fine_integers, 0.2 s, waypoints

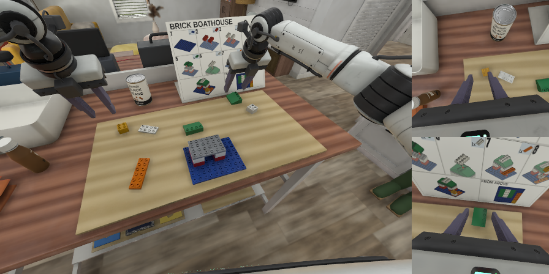R 709 -173 70, 43 8 -90, 20 -98 1, 68. L 528 272 119, 34 10 -93, 28 -96 0, 44. Base. Camera 148 -6 402, 66 -5 -75, -8 -100 0
70898,-17328,7028,-30082,-3102,-6867,6801,52788,27230,11907,-30041,-4354,-5594,4437,0,0,0

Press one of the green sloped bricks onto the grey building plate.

71097,-17242,6125,-30075,-3094,-6982,6801,52795,27247,11887,-30047,-4354,-5591,4437,5,18,4
